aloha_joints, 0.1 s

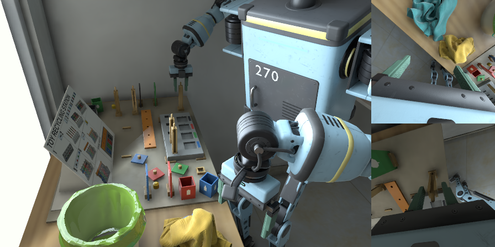R joints 92 135 -119 125 -106 55 -67, 54 -566 133, 0 0 -100, -86 51 0, 42. L joints 92 37 -74 86 80 -98 47, 535 227 269, 0 0 -100, 0 -100 0, 110. Torso joints 490. Base. Camera 908 465 771, -55 -64 -54, -76 65 1
[1.606, 0.649, -1.293, 1.506, 1.392, -1.706, 0.822, 1.00, 1.614, 2.360, -2.069, 2.182, -1.843, 0.966, -1.161, 0.38, 0.490, 0.000, 0.000, 0.000]

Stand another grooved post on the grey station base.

[1.605, 0.649, -1.293, 1.504, 1.392, -1.706, 0.821, 1.00, 1.626, 2.336, -2.111, 2.163, -1.870, 0.938, -1.144, 0.38, 0.490, 0.000, 0.000, 0.000]
